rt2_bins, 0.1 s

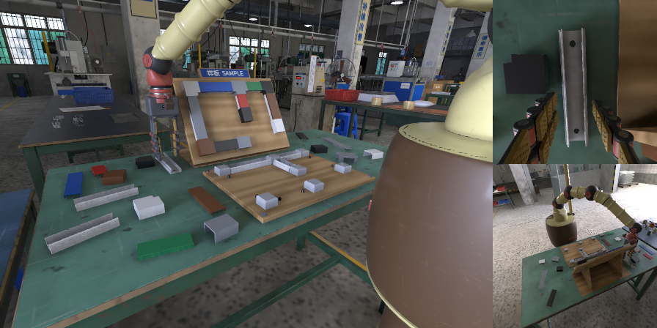R 801 181 51, 0 0 -100, -27 -96 0, 47. Base. Camera 98 597 307, 61 -71 -36, -75 -66 2

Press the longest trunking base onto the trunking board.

0 128 128 122 128 128 128 164 128 128 128
